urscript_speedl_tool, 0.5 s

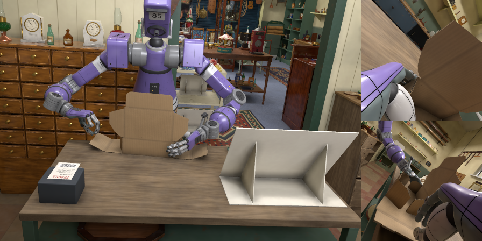R -354 567 1371, 47 87 -14, 86 -48 -17, 8, tips 16 37 123, 23 60 124, 6 60 124, -10 40 65. L -10 567 1333, -100 10 1, 0 -18 98, 96, tips 20 26 115, 20 -113 121, 4 -113 125, -14 -118 117. Base. Camera 630, 2 33 94, 100 -7 0

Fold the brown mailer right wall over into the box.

speedl(in_tool([-0.002, -0.030, 0.028, -0.05, 0.07, 0.01]), a=5) # right
rq_move(224) # right
set_thumb([-0.004, -0.027, 0.010]) # right
set_index([0.002, 0.011, 0.005]) # right
set_middle([0.000, 0.012, 0.007]) # right
set_ring([0.000, 0.000, 0.006]) # right
speedl(in_tool([0.000, 0.000, 0.000, 0.00, 0.00, 0.00]), a=5) # left
rq_move(0) # left
set_thumb([0.000, 0.000, 0.000]) # left
set_index([0.000, 0.000, 0.000]) # left
set_middle([0.000, 0.000, 0.000]) # left
set_ring([0.000, 0.000, 0.000]) # left
set_base([0.000, 0.000, 0.000])
